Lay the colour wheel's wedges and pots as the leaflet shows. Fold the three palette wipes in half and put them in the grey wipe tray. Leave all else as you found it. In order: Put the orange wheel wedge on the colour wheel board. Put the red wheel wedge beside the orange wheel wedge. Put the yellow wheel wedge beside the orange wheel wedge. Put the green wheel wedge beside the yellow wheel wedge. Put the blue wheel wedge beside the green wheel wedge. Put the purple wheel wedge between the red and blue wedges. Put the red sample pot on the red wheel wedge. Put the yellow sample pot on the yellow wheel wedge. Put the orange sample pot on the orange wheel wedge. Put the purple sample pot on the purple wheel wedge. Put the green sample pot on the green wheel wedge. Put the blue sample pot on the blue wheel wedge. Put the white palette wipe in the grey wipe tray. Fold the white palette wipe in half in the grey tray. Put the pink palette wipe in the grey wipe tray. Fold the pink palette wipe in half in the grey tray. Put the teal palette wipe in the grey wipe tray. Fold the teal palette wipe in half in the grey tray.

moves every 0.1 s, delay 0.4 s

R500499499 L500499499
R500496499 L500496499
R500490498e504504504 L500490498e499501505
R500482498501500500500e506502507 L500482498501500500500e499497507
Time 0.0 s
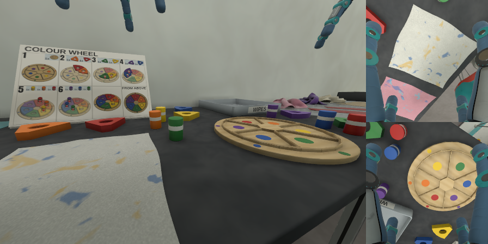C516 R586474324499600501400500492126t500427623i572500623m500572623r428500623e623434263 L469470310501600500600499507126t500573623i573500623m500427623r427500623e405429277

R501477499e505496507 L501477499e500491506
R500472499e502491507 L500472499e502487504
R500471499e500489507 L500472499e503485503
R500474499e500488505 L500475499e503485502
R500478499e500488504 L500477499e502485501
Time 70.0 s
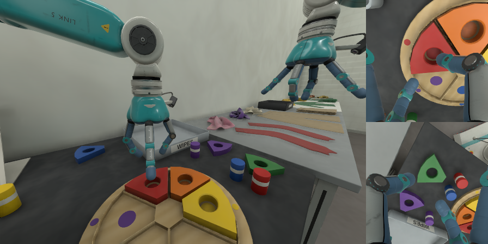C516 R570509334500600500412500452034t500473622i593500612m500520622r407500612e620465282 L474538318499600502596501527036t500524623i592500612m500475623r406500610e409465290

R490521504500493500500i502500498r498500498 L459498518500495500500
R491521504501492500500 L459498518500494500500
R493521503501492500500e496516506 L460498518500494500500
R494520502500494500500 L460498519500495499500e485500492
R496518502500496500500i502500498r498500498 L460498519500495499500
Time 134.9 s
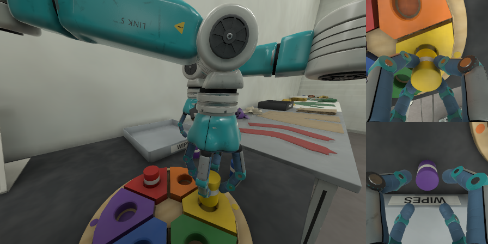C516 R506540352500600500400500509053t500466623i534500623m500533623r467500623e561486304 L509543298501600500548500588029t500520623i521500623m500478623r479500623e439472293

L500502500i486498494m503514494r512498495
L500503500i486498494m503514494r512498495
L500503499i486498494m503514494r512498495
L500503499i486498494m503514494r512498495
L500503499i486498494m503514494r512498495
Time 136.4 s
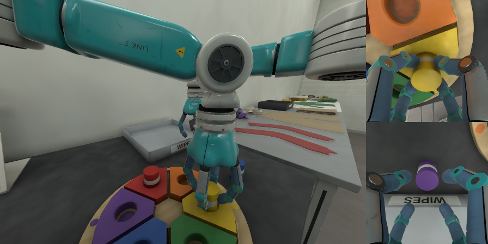C516 R506541352500600500400500509053t500466623i534500623m500533623r467500623e561486304 L509549298501600499548501588029t500520623i522500623m500478623r479500623e439476293

Li486498494m503514494r512498495
Li486498494m503514494r512498495
Li486498494m503514494r512498495
Li486498494m503514494r512498495
L500499499t500494498i490498497m502510497r508498497
Lt500498499i497499499m501503499r502499499
Lt500501500i501500500m500499500r499500500
Lt500502500i502500500m500498500r498500500
Lt500503500i503500500m500497500r497500500
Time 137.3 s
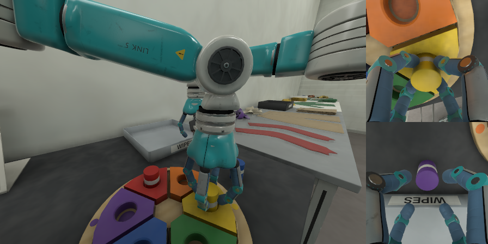C516 R506541352500600500400500509053t500466623i534500623m500533623r467500623e561486304 L509550298501600499548500588029t500520623i522500623m500478623r479500623e439477293

Lt500505500i504500500m500496500r495500500
Lt500511500i510500500m500490500r489500500
Lm500492500
hold
hold
hold
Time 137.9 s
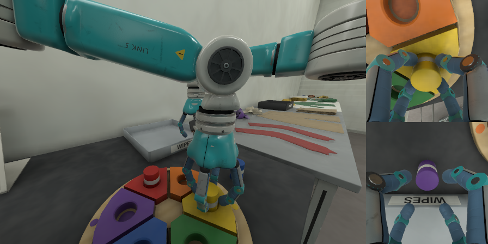C516 R506541352500600500400500509053t500466623i534500623m500533623r467500623e561486304 L509550298501600499548500588036t500524623i525500623m500474623r476500623e439477293

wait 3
L500495499
L500491499
L500487499
L500483499
L500477499
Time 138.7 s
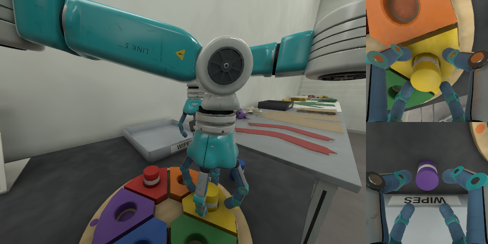C516 R506540352500600500400500509053t500466623i534500623m500533623r467500623e561486304 L509550298501600499548500588054t500533623i534500623m500467623r466500623e439477293

L499473499
L492472498
L483475496
L470484494500499500500
L459493493
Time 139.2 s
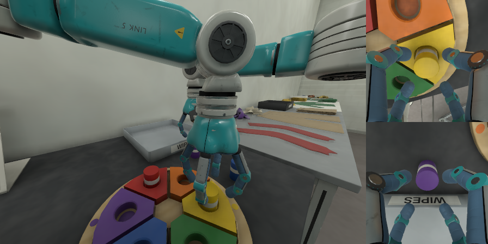C516 R506541352500600500400500509053t500466623i534500623m500533623r467500623e561486304 L509542298501600499548500588054t500533623i534500623m500467623r466500623e439472293

L453498492500498500500
L454499491
L454499491500499501500
L454499492500499501500
L455499492499498500500
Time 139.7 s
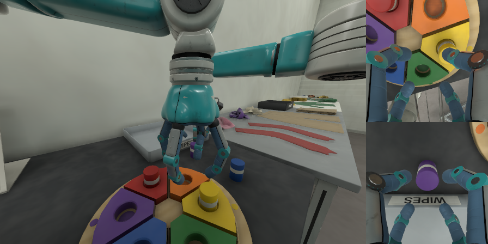C516 R506541352500600500400500509053t500466623i534500623m500533623r467500623e561486304 L497533296501600500547500588054t500533623i534500623m500467623r466500623e426466293

L455499491
L454498491500499500500
L454499491500499501500
L454499492500498501500
L455499492e461493469
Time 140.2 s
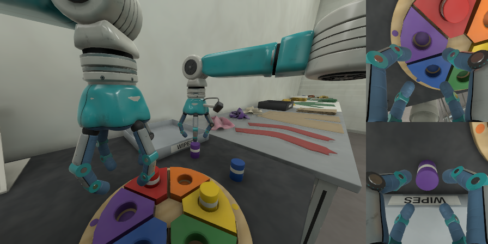C516 R506540352500600500400500509053t500466623i534500623m500533623r467500623e561486304 L473533292501600500545500589054t500533623i534500623m500467623r466500623e401464288

L455498492500499500500
L455498491500499500500
L455499491500499500500
L455499492500499500500
L455499492500498500500
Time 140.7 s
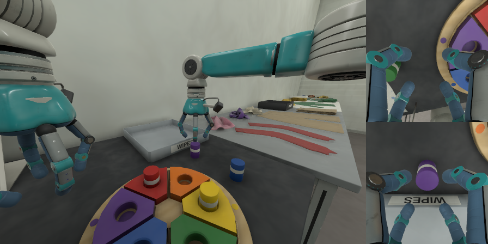C516 R506541352500600500400500509053t500466623i534500623m500533623r467500623e561486304 L445533287500600500542500591054t500533623i534500623m500467623r466500623e374462269

L457501492
L467508494500499500500
L478514496
L490515498
L496513499
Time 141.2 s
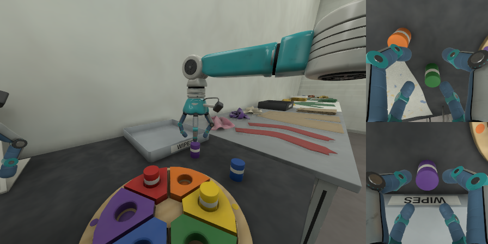C516 R506540352500600500400500509053t500466623i534500623m500533623r467500623e561486304 L423533283500600500540500592054t500533623i534500623m500467623r466500623e361461250

L500510500
L500506500
L500503499
L501500499
hold
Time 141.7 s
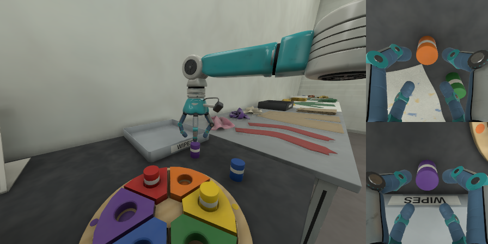C516 R506540352500600500400500509053t500466623i534500623m500533623r467500623e561486304 L412540282500600500540500592054t500533623i534500623m500467623r466500623e356463241

hold
hold
R500501499 L500501499
R500504499 L500504499
R501508499 L500507499
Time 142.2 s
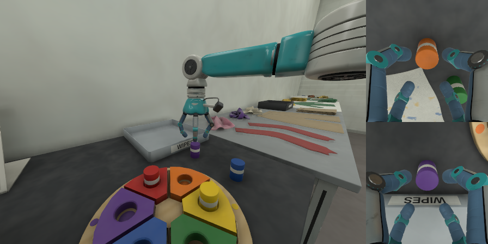C516 R506540352500600500400500509053t500466623i534500623m500533623r467500623e561486304 L412542282500600500539500592054t500533623i534500623m500467623r466500623e356464242

R501510499 L500510500
R501512499 L500512500e502503506
R501512499 L500512500
R501512499 L501512500
R501511499 L501512499
R500508499 L500508499
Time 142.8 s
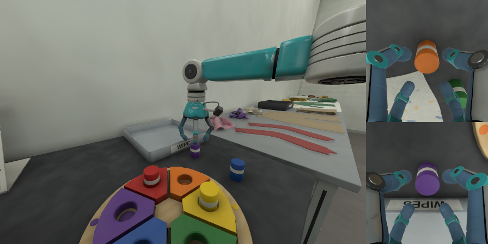C516 R506544352500600500400500509053t500466623i534500623m500533623r467500623e561488304 L412545282500600500540500592054t500533623i534500623m500467623r466500623e356465243

R500505498 L500505499
R500502498
R500500499
L500499500
hold
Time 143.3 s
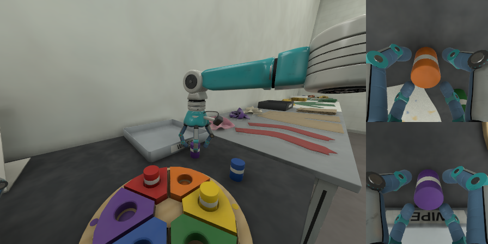C516 R506551352500600500400500509053t500466623i534500623m500533623r467500623e560492303 L412552282500600500540500592054t500533623i534500623m500467623r466500623e357468246

Rt500503500i496500500m500496500r504500500 Lt500495500i495500500m500505500r504500500
Rt500511500i488500500m500489500r511500500 Lt500488500i487500500m500512500r512500500
Ri488500500m500488500r511500500 Lt500488500m500512500r512500500
Rt500511500i489500500m500489500r511500500 Lt500494500
Rt500502499i495500498m500495498r505500498 Lt500495499i493500498m500507498r507500498
Rt500505498i491500496m500491497r509500497 Lt500493497i489500495m500511495r510500496
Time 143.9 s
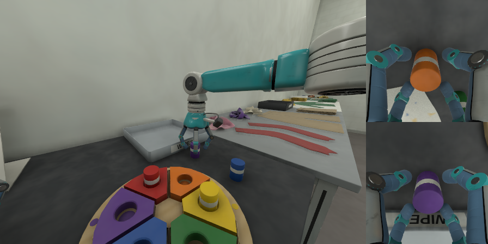C516 R506552351500600500400500509052t500467623i533500623m500533623r467500623e560492303 L412553282500600500540500592052t500533623i533500623m500467623r467500623e357468246

Rt500507497i487500494m500487494r512500495 Li490500496m500510496r508500496
Rt500508497m500488495 L500498499i491500496
Rt500505498i490500497m500491497r509500497 Li492500497
Rt500504498i493500497m500493497r506500497
hold
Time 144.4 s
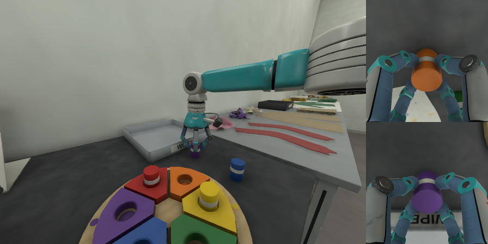C516 R506552351500600500400500509031t500477622i522500623m500522623r478500622e560492303 L412553282500600500540500592030t500522623i522500623m500478623r478500623e357468246

hold
L500496499
L500493499
L500488499
L500484499
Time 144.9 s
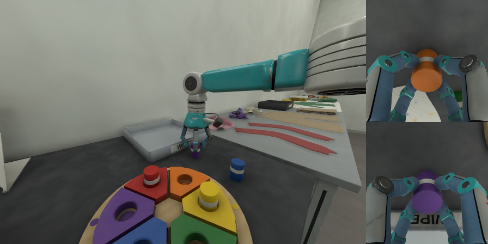C516 R506552351500600500400500509030t500478622i522500623m500522622r478500622e560492303 L412552282500600500540500592029t500521623i522500623m500478623r479500622e357468246

L500481499
L500477499
L500475499
L502474499
L507475501
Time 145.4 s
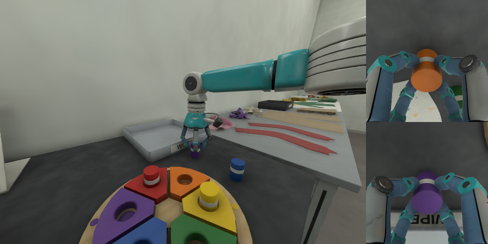C516 R506552351500600500400500509030t500478622i522500622m500522622r478500622e560492303 L412548282500600500540500592029t500521623i522500623m500478623r479500622e357466244

L513478504
L523486508
L532494511e516500535
L537498513e522501541
L538499513
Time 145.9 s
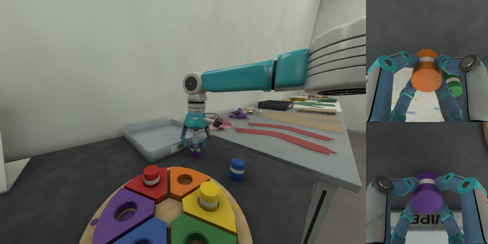C516 R506552351500600500400500509030t500478622i522500622m500522622r478500622e560492303 L413536282500600500540500592029t500521623i522500623m500478623r479500622e357461242

L537499512500500501500
L537499512
L537498512
L537498512
L537498513501500500500
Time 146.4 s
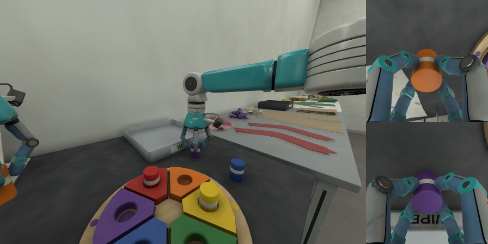C516 R506552351500600500400500509030t500478622i522500622m500522622r478500622e560492303 L432533289500600500539500592029t500521623i522500623m500478623r479500622e369462263

L537499513e534500525
L537499512
L537498512
L537498512
L537498512r506500498
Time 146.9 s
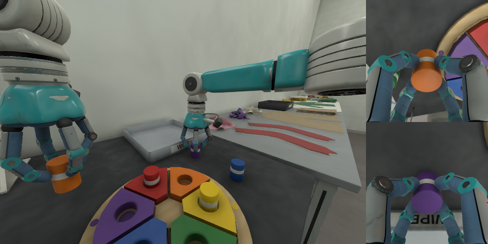C516 R506552351500600500400500509030t500478622i522500622m500522622r478500622e560492303 L450533296500600500539500592029t500521623i522500623m500478623r479500622e382464277

L537499512
L537499512
L537498513
L537498513
L537499512
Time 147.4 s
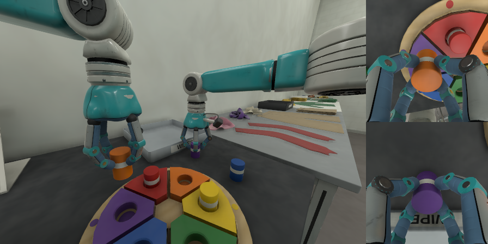C516 R506552351500600500400500509030t500478622i522500622m500522622r478500622e560492303 L470533303500600500539500592029t500521623i522500623m500478623r479500622e401465288

L535500511
L526506508
L516512505501500500500
Ri493499497r506499498 L507514502
L503513500
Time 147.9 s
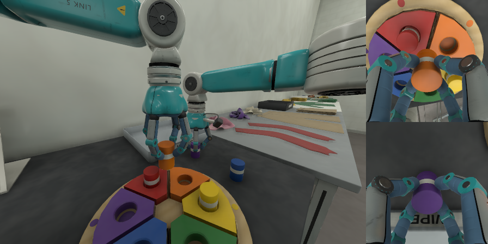C516 R506552351500600500400500509030t500478622i522500622m500522622r478500622e560492303 L490533310500600499539501592029t500521623i522500623m500478623r478500622e421467293

L500512499
L499510499
L500506499
L500504499
Ri493499498r506499498
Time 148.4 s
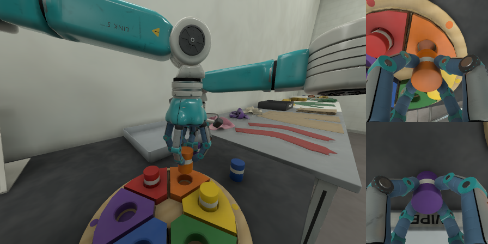C516 R506552351500600500400500509030t500478622i522500622m500522622r478500622e560492303 L498539313500600500539500592029t500521623i522500623m500478623r478500622e430472294

hold
hold
hold
Ri493499497r506499498
Ri493499497r506499498 L500499500
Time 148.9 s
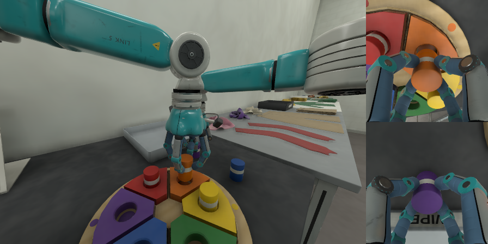C516 R506552351500600500400500509030t500478622i522500622m500522622r478500622e560492303 L498543313500600500539500592029t500521623i522500623m500478623r478500622e430474294

Ri493499497r506499498 L500500501
Ri493499497r507499498 L500501500499500499500
Ri493499497r507499498 L499501500
Ri493499498r507499498 L499501500
Ri493499498r506499498 L500502500
Ri493499498r506499498 L500503499
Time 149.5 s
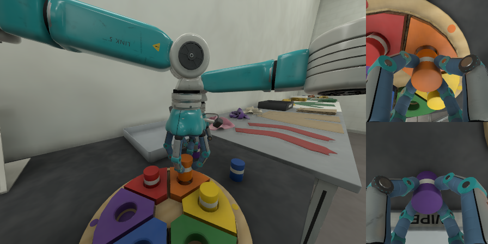C516 R506552351500600500400500509030t500478622i522500622m500522622r478500622e560492303 L498544314500600500539500592029t500521623i522500623m500478623r478500622e430474294

Ri493499497r506499497 L500503499
Ri493499497r506499497 L500503499
Ri493499497r506499497 L500504499
Ri493499497r506499498 L500504499
Ri493499497r506499498 L500504499
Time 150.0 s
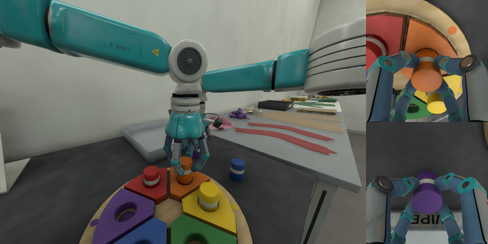C516 R506552351500600500400500509030t500478622i522500623m500522622r478500622e560492303 L498546314501600499539500592029t500521623i522500623m500478623r478500622e430475294

Ri493499497r506499498 L501503499
Ri493499497r506499498 L501503499
Ri493499497r507499498 L500503499
Ri493498498r507499498 L500502499
Ri493498498r507498498
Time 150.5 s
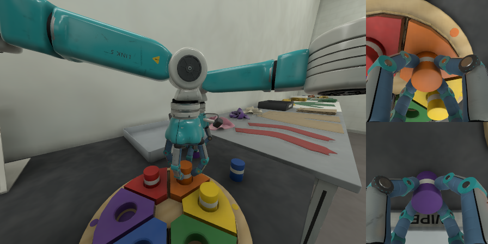C516 R506552351500600500400500509030t500478622i522500622m500522622r478500622e560492303 L498549314501600499539501592029t500521623i522500623m500478623r478500622e430477294

Ri493498498r506498498 L500499500
Ri493498497r506498497
Ri493498497r506498497 L500499499
Ri493498497r506498498
Ri493498497r506498498
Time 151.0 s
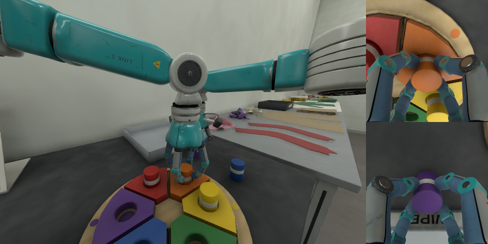C516 R506552351500600500400500509030t500478622i522500623m500522622r478500622e560492303 L498550314501600499539500592029t500521623i522500623m500478623r478500622e430478294

Ri493498497r506498498 Lt500495498i494499498m500507498r504499499
Ri493498497r507498498 Lt500498499i498500499m500502499r501500499
Ri493498498r507498498 Lt500501500i501500500m500499500r499500500
Ri493498498r506498498 Lt500502500i502500500m500498500r498500500
Ri493498498r506498498 Lt500503500i503500500m500497500r497500500
Rt500505498i493498497r506498497 Lt500504500i504500500m500496500r496500500
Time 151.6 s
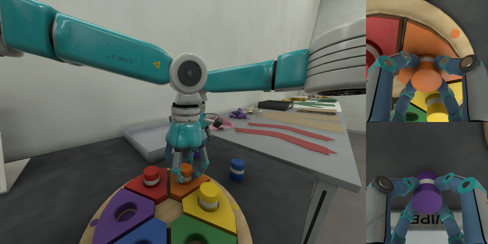C516 R506552351500600500400500509030t500478622i522500622m500522622r478500622e560492303 L498550314501600499539500592029t500521623i522500623m500478623r478500622e430478294

Ri493498497r506498497 Lt500510500i510500500m500490500r490500500
Ri493498497r506498497
Ri493498497r506498498 Lt500507500r493500501
Ri493498497r506498498
Ri493498497r506498498
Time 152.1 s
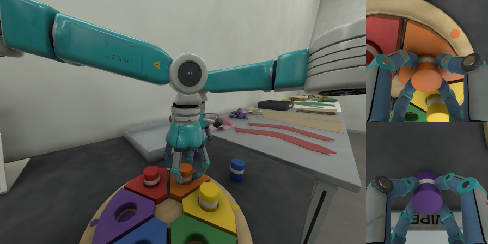C516 R506552351500600500400500509030t500478622i522500623m500522622r478500622e560492303 L498550314501600499539500592036t500524623i525500623m500475623r475500622e430478294

Ri493498497r506498498
Ri493498497r506498498
Ri493498497r506498498
Ri493498498r507498498
Ri493498498r507498498
R500494499i493498498r506498498 L500495499
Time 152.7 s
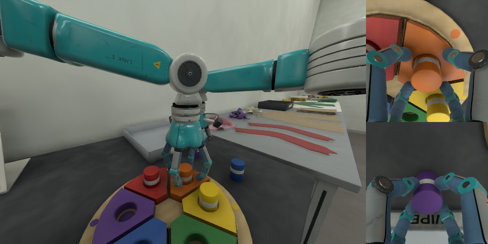C516 R506552351500600500400500509030t500478622i522500622m500522622r478500622e560492303 L498550314501600499539500592054t500534623i534500623m500466623r466500623e430478294

R500489499i493498497r506498498 L500491499
R500483500i493498497r506498498 L500485499
R500479499i493498497r506498498 L500480499
R500475499i493498498r506498498 L500478499
R500474499i493498498r506498498 L500477499
R500475499i493498498r506498498 L500477499
R500477500i493498497r506498497 L500479499
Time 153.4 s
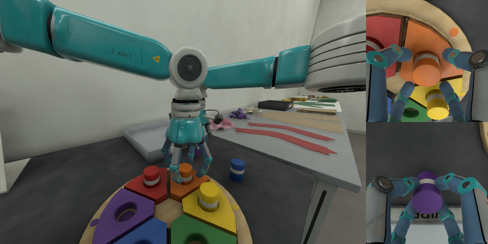C516 R506547352500600500400500509030t500478622i522500622m500522622r478500622e561489303 L498546314501600499539500592054t500534623i534500623m500466623r466500623e430475294

R500482499t500506498i491498497m500492497r508498497 L500483499500500501500
R500487499i490498496m501490496r509498496 L500488499
R500492499t500507498i490498496r510498497 L500493499
Rt500507497i490498496r510498497
Ri490498496r509498497
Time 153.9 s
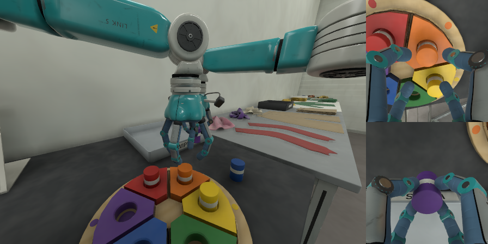C516 R506535352500600500400500509030t500478622i522500623m500522622r478500622e562484304 L498535314501600499539500592054t500534623i534500623m500466623r466500623e429469293

Rt500505498i493498498m501493498r506498498
Ri493498497r506498497 B500500501
Ri493498497r506498497 B500500511
Ri493498497r506498498 B500500528
R499498499i493498497r506498498 B500500546
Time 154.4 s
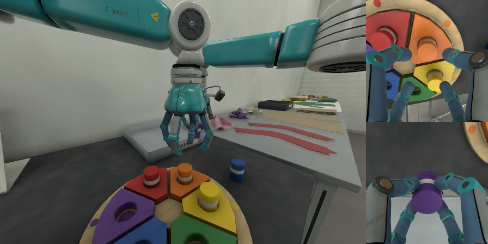C516 R506533351500600500400500509029t500479622i522500623m500522622r479500622e562483304 L498533314500600499539501592054t500534623i534500623m500466623r466500623e429468293

Ri493498497m501493497r506498498 B500502554
Ri493498498r507498498 L499499500 B500504553
Ri493498498r507498498 B500506544
R500499500i493498498r507498498 B500508527
Ri493498497r506498498
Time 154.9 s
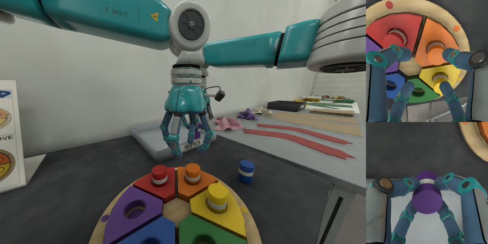C516 R506533351500600500400500509030t500479622i522500623m500522623r478500622e561483304 L498533314500600499539501592054t500534623i534500623m500466623r466500623e429469294

R502498498i493498497r506498497 L502498498
Ri493498497m501493497r506498497
Ri493498497m501493497r506498497
Ri493498497m501493497r506498498
Ri493498497m501493497r506498498
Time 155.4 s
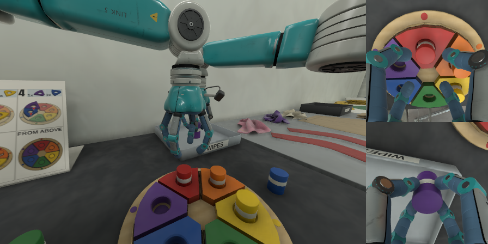C516 R506533351500600500400500509030t500479622i522500623m500522623r478500623e562483304 L498533314500600499539501592054t500534623i534500623m500466623r466500623e429468293

Ri493498497m501493497r506498498
Ri493498498r506498498
Ri493498498r506498498
Ri493498498r506498498 L500499500
Ri493498497r506498498 L499499498 B500500500
